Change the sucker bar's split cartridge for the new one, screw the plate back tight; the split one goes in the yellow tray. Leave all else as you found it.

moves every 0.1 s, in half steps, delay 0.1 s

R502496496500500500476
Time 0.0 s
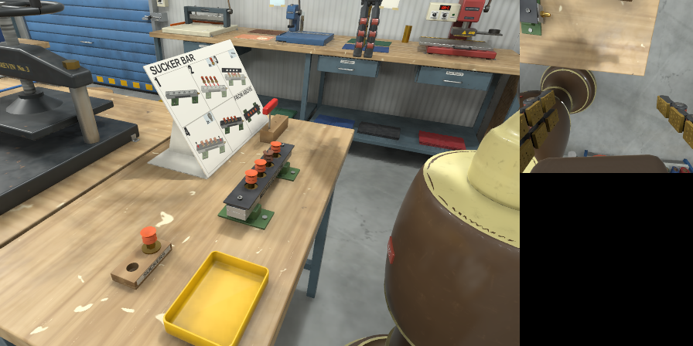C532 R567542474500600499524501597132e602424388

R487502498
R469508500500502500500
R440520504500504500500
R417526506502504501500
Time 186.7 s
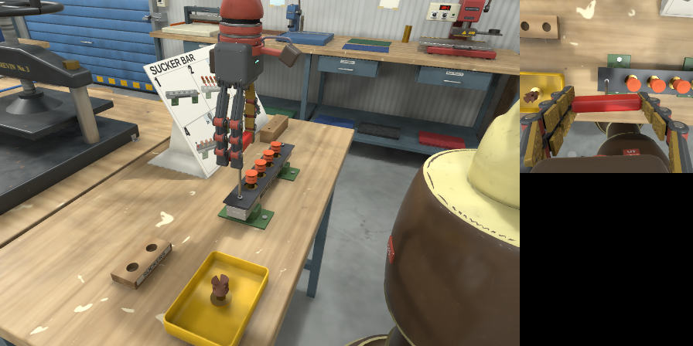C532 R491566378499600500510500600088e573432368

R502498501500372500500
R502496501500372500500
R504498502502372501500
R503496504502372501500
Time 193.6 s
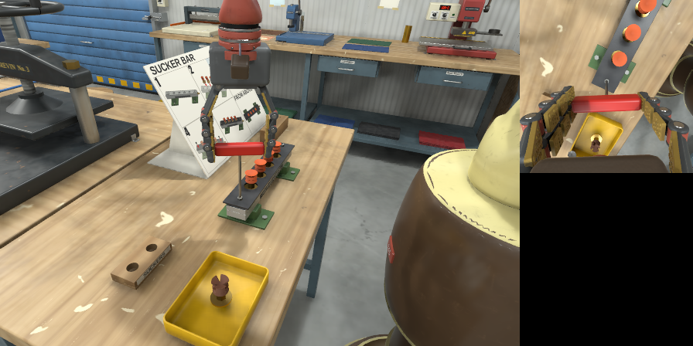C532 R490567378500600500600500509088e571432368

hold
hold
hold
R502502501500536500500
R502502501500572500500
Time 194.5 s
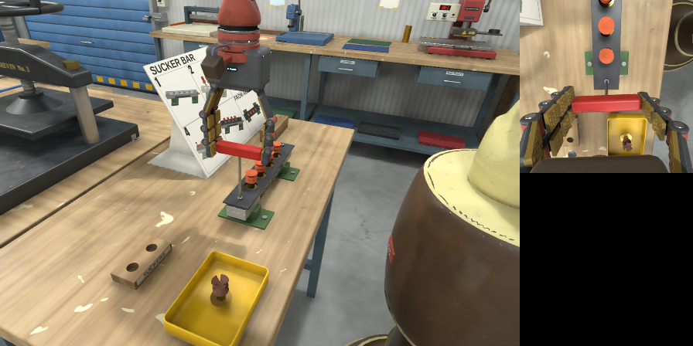C532 R490568378500600500587500450088e571433368

R504502502500564500500
R504502502502532501500
hold
hold
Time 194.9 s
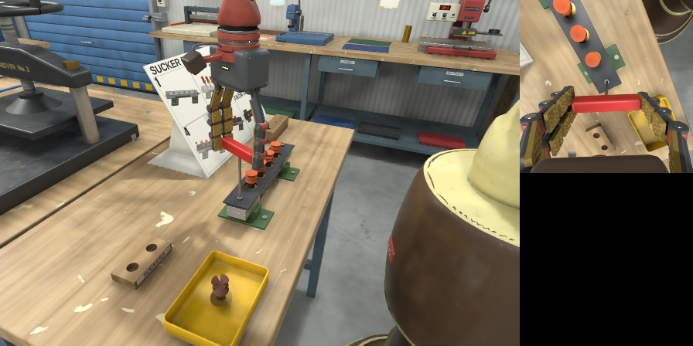C532 R490568378500600500566500425088e571433368

hold
R504502500502490501500
R504500500502474501500
R504490500499474502500
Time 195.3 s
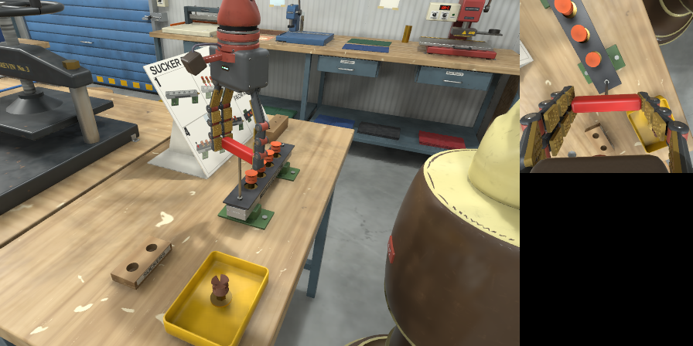C532 R490568378500600501572501430088e571433368

R503476504499482502500
R505448509500478500500
R508432520500464500500
R514434549500450500500
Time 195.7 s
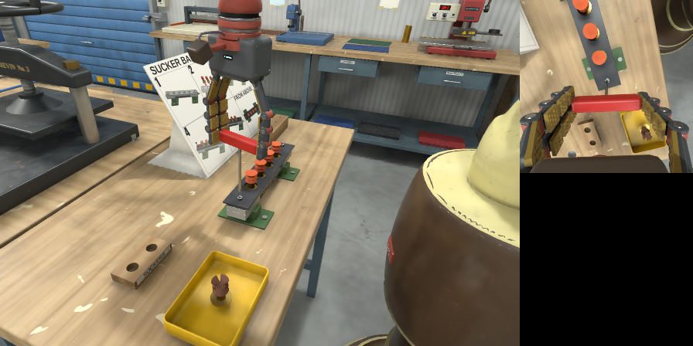C532 R490560380499600501583501445088e576430368

R518450580500442500500
R520474604501442498500
R521490611501444498500
R523498612503446499500
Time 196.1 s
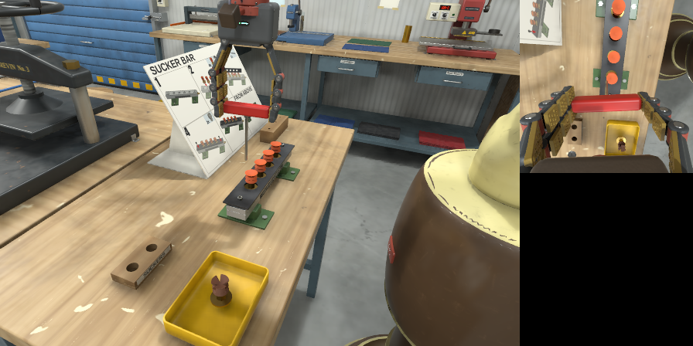C532 R494554398499600499598501482088e579429373

R523496612503448499500
R525496611504448500500
R525496613504448500500
R523498612503446499500
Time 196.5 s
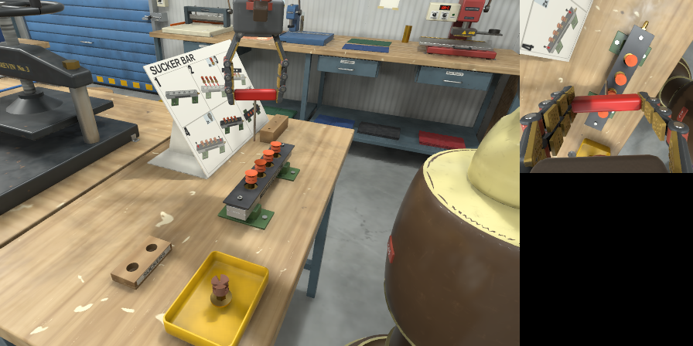C532 R498554420499600499598501518088e579430380

R523498612503446499500
R523500612503448499500
R524498610504448500500
R524496610503448499500
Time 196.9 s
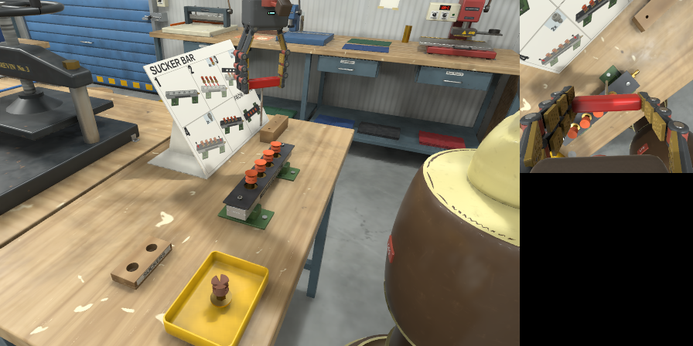C532 R502554442499600499585501553088e576432389

R524496610503446499500
R524498610503446499500
R523500607504448500500
R520512599504452500500
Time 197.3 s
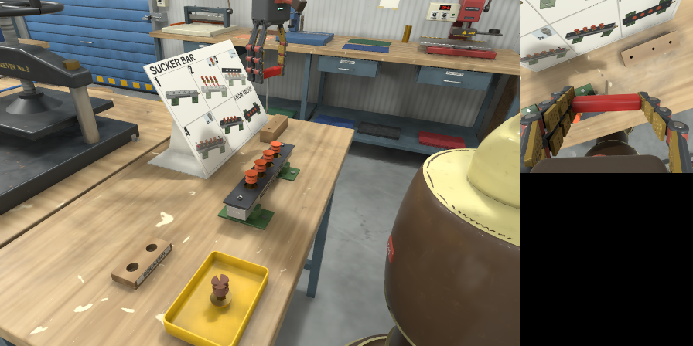C532 R506554465499600499559501580088e574436401

R517528587503458499500
R514554558503470499500
R507568530502484501500
R504566506502494501500
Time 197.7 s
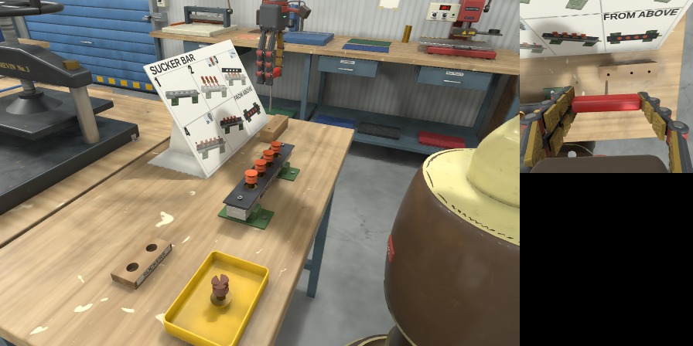C532 R509564479500600499540501592088e570443411

R501548498
R501530494
R502514496502500501500
hold
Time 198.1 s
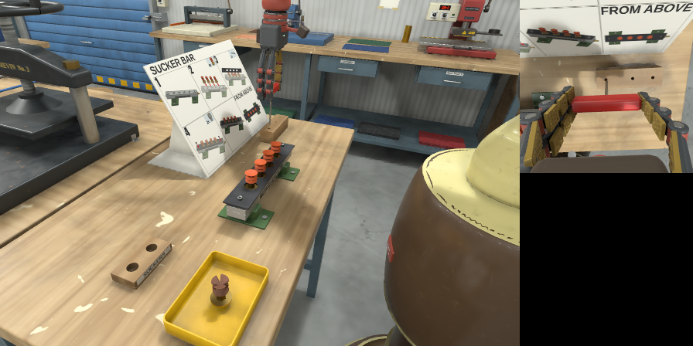C532 R509572479500600499540501592088e568446413

hold
hold
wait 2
R499496493
hold
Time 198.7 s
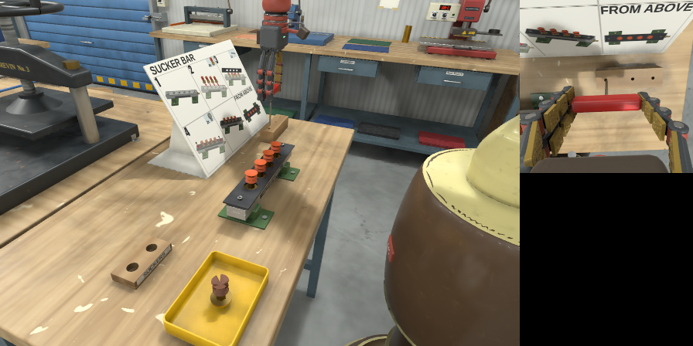C532 R509572479499600500540501592088e568446413

hold
hold
hold
R501500498
R502504496
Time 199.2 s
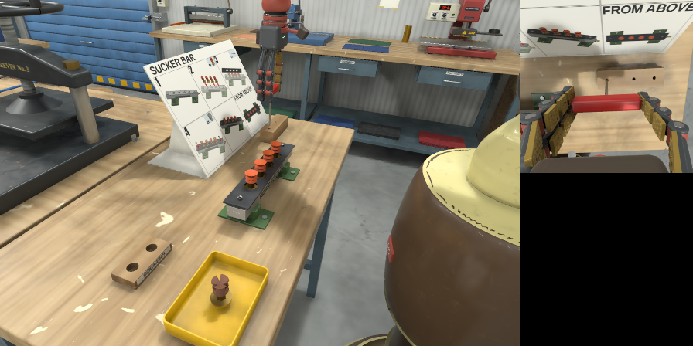C532 R508572478499600500540501592088e568446413

R502508496
R502506496
R502504496
R502504496
